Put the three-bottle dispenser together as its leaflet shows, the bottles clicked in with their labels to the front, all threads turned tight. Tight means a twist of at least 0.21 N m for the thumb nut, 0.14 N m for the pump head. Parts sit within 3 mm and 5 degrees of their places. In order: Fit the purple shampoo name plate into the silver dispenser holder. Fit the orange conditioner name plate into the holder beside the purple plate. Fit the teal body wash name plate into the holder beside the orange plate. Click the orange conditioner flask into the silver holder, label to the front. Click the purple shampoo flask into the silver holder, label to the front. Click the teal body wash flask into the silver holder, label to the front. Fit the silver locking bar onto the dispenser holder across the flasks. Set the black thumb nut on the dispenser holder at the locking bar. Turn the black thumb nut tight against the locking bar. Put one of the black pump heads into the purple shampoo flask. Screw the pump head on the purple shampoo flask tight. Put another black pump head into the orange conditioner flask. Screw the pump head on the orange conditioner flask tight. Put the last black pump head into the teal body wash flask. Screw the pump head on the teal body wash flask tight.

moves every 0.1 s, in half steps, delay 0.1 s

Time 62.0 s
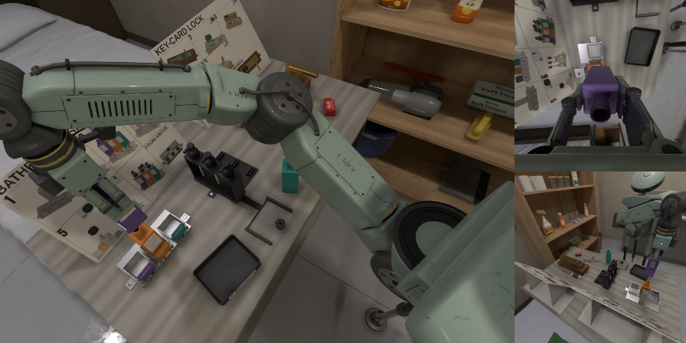C557 R419610307501600500579499439045e497584334

R450582454502494501500e460540479
R468602476499494502500e478546510
R487608491499494502500e494546532
R499596502499496502500e503540537
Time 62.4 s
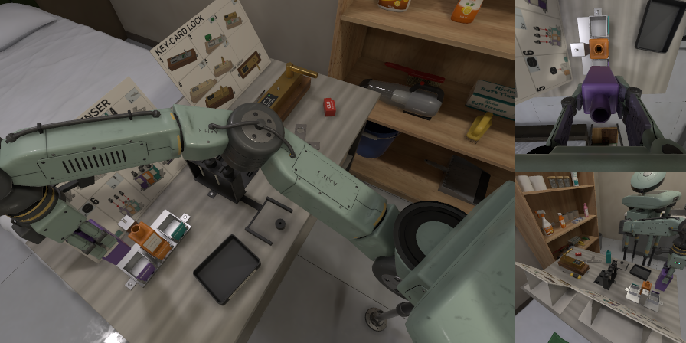C557 R408627297501600500583500444045e488593328

R502578501
R502554501500498500500
R500532503
R502514501
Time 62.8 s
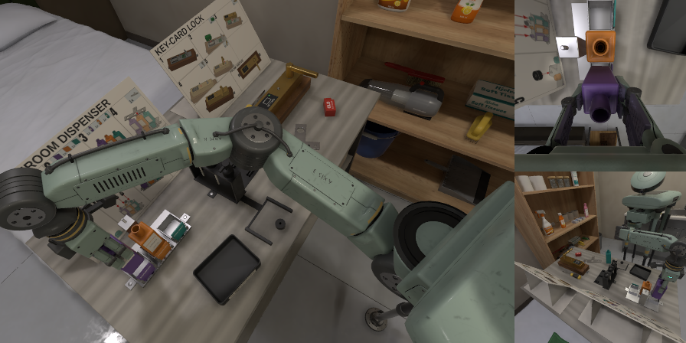C557 R407645297500600500584500446045e488601334

hold
hold
hold
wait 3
R498508499
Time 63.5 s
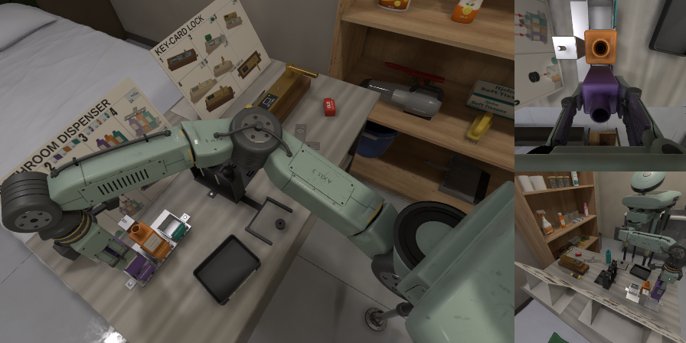C557 R408647297500600500584500446045e488602335

R498516499
R498520499
R500522500
R500528500
